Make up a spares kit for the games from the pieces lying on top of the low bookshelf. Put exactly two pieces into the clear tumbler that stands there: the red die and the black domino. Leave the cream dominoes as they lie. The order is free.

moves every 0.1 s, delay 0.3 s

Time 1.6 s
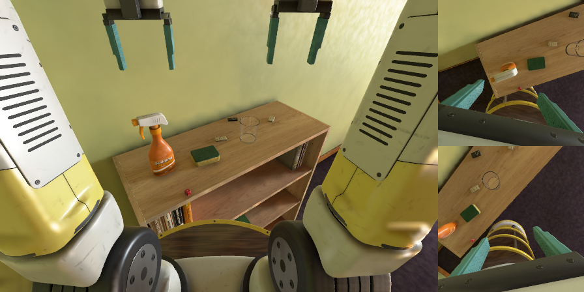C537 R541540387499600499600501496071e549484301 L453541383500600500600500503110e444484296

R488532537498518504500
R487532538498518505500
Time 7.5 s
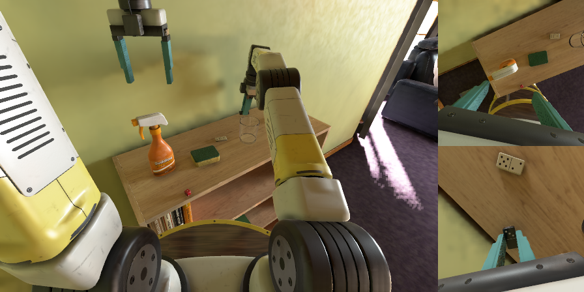C537 R529616473489599511509512401023e535550377 L455553376499600498600501493070e444483290

R500478454496501496500 L512546478497512501500
R500484451497500496500 L513546479498512501500
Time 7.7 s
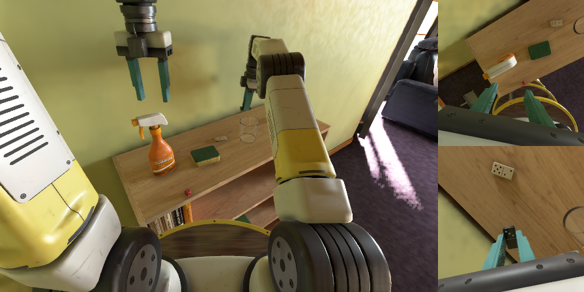C537 R529609465491599509510509401023e533536371 L457563371498600495598501483036e443483288

R499489449496500497500 L513546481498512501500
R499493450496501497500 L513546483497513501500
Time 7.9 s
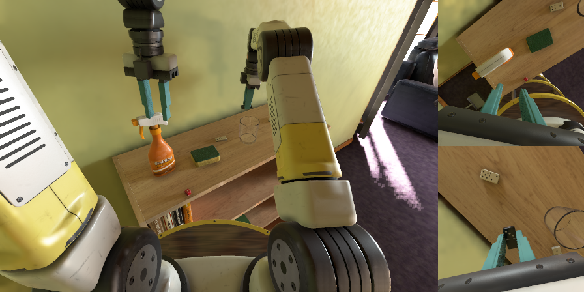C537 R529604456494600506509507401023e532524364 L460573367496600493596502473035e444483288

R500496454496500497500 L514546485497513500500
R500498465497500497500 L514547486497512500500
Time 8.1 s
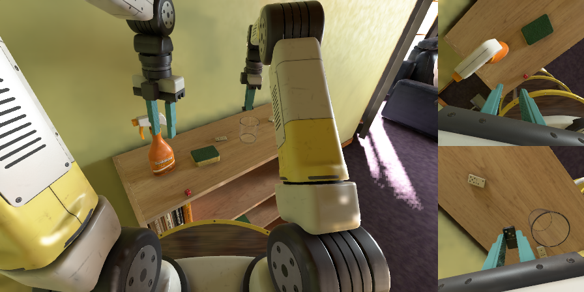C537 R528601445496600504509504401023e530514356 L463584363495600492593502464035e444483289

R500498477 L514547488498512501500
R499499489 L514547492498512501500
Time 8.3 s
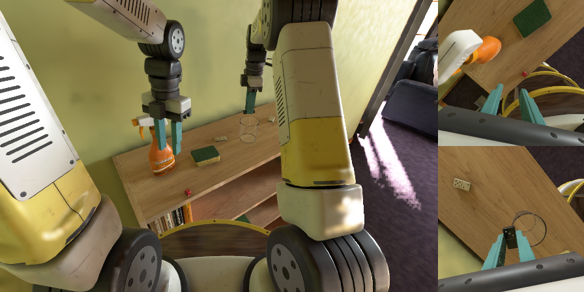C537 R528600434499600502509502400023e530507349 L466594359493599490589501455035e445484294

L513544494498511501500
L509533496498508500500
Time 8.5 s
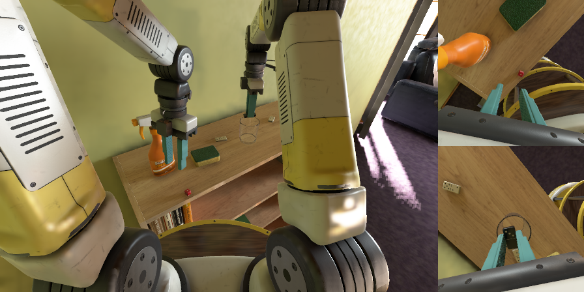C537 R528600429500600501509501400023e530504345 L469605357491599488585501447035e447484300

L505520498499505500500
L502509499
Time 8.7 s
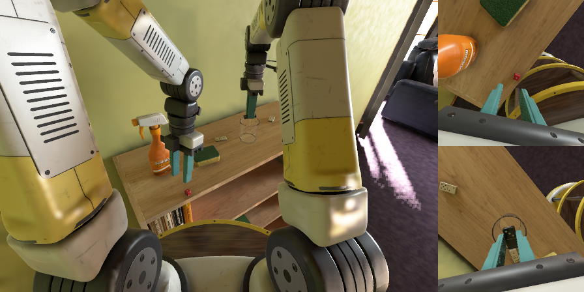C537 R528600429500600500509500400023e530503345 L472616356489599487580501440035e450486309

hold
hold
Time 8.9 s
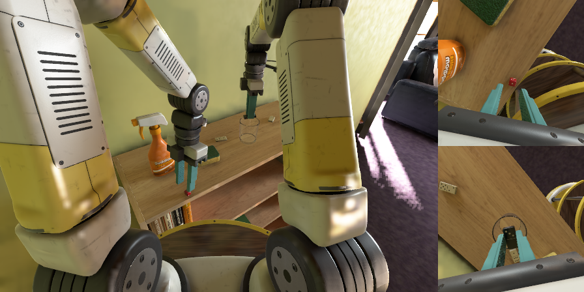C537 R528600429500600500509500400023e529504344 L473620355488598486577500436035e452488314

hold
hold
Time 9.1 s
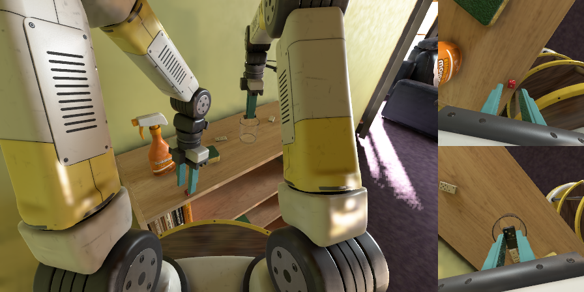C537 R528600429500600500509500400023e530504345 L473621356488598486577500436035e452488314

R501499500
hold
R500499500 L500499499
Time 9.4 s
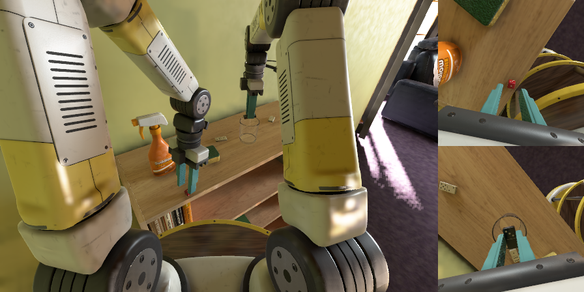C537 R528600429500600500509500400023e530504345 L473621356489598486577500436035e452488314

hold
hold
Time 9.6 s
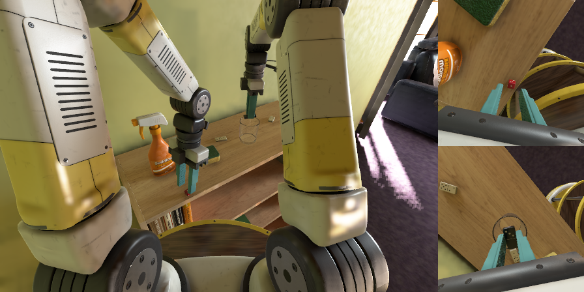C537 R528600429500600500509500400023e530504345 L473621356489598486577500436035e452488314

hold
R500508499 L500507499
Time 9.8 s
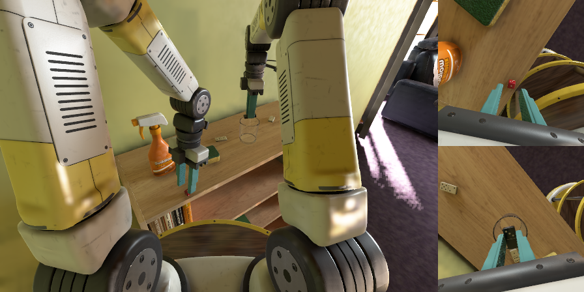C537 R528600429500600500509500400023e530504345 L473621356489598486577500436035e452488314

R500518499 L500514499
R500527499 L500515499
R500531499 L500512499501499499465
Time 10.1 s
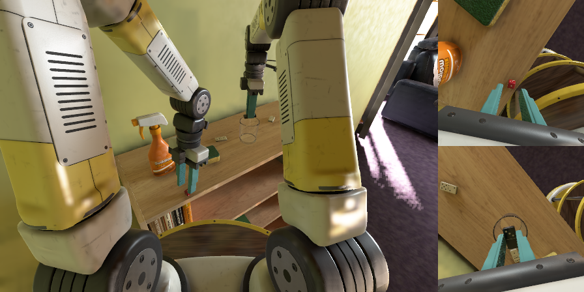C537 R528601429500600500509500400023e529504346 L473622356489598487577500436035e452488315

R500534498 L500508499
R500532499 L500503499500500500500
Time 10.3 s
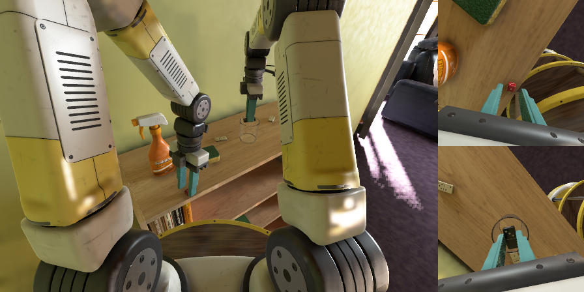C537 R528607429500600500509500400023e529506347 L473626356488598486577500436035e453489318

R501524499 L500500499
R501516499500500500510
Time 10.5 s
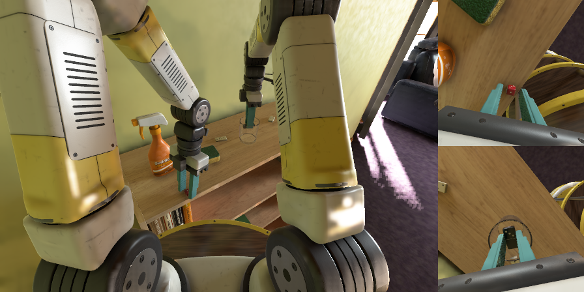C537 R528615429500600500509500400023e529508350 L473628356489599487578500437029e453490319

R500507499500500500505
hold
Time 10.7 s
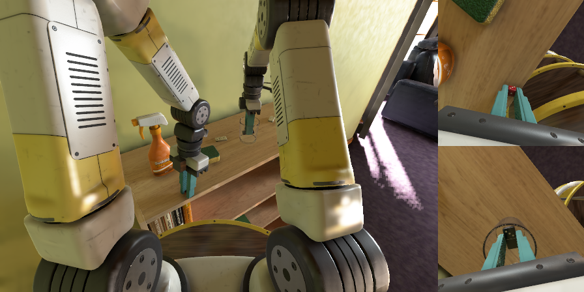C537 R528621429500600500509500400023e528510352 L473628356489598487577500437015e453490320

hold
R500499499
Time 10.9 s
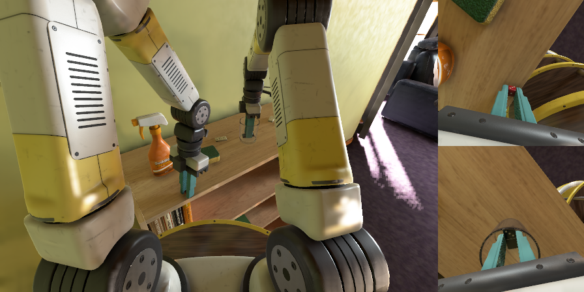C537 R528623429500600500509500400023e528511353 L473628356489598487577500437015e453490320

hold
hold
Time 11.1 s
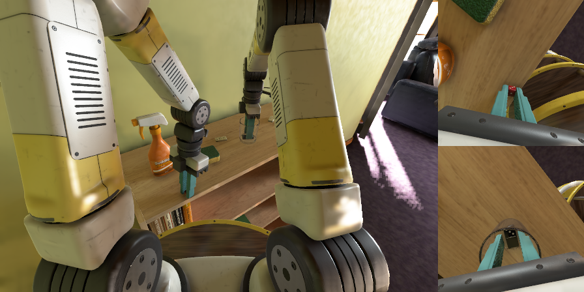C537 R528623429500600500509500400029e528511352 L473628356489599487577500437015e453490320

hold
R500491499 L501492501
R500480499 L504482504
R500466498 L510472511501500499500
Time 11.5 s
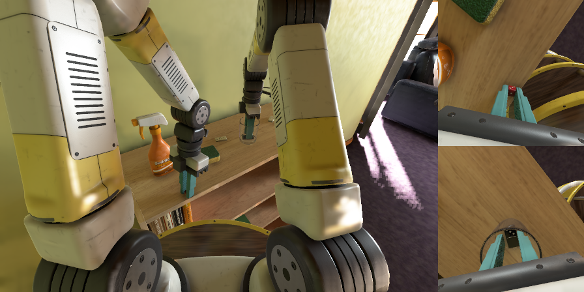C537 R528623429500600500509500400028e528511353 L473628356489599487577500437015e453490320

R500455498 L516465520502500499500
R502450497 L521467528502500499500
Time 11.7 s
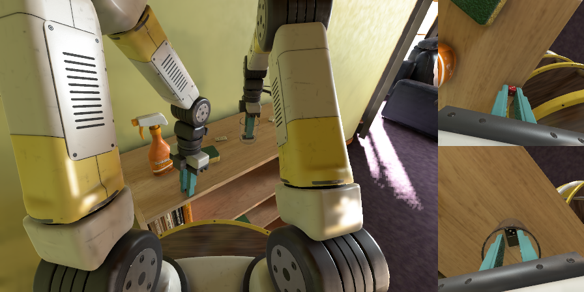C537 R528619429500600500509500400028e528509351 L474624356489599487577500437015e453489317

R507451493500500500522 L526473534502500498500
R517459484 L529479538502500498500
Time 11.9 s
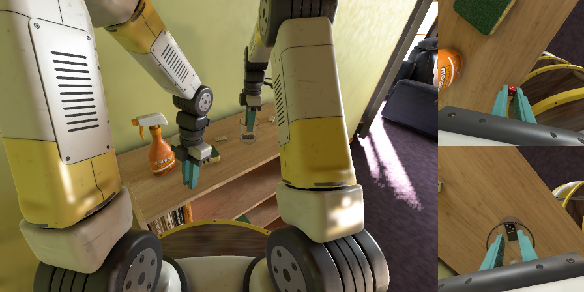C537 R528609429500600500509500400028e529506348 L477617361490599488577500437015e452488314

R527468473 L531483539502500498500
R534477466 L532487540503500498500
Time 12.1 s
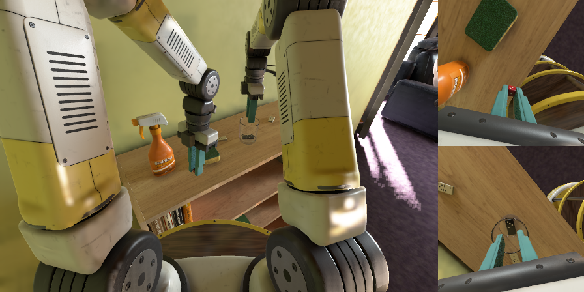C537 R530599428500600500509500400028e530503344 L483610369491599489577500437015e454488316

R536484464 L532489541503500498500
R538489464 L531491541503500498500
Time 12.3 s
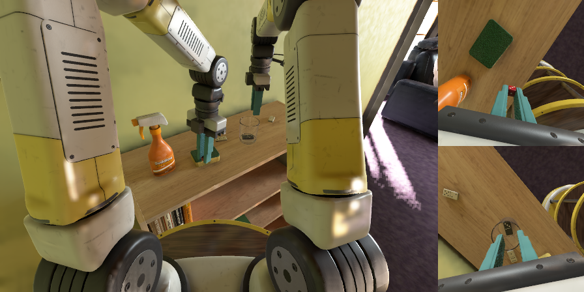C537 R536591422500600500509500400034e534498337 L490607378493599490577500437015e456490321

R538493463 L531493541503500498500
R537494463 L531494541503501498500
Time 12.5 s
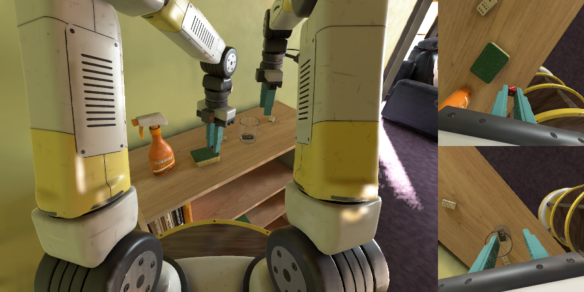C537 R544588415500600501509501400050e538494330 L497604387494600492577500437015e460493327

R535494466 L531496541503500498500
R526495474 L531497541503500498500
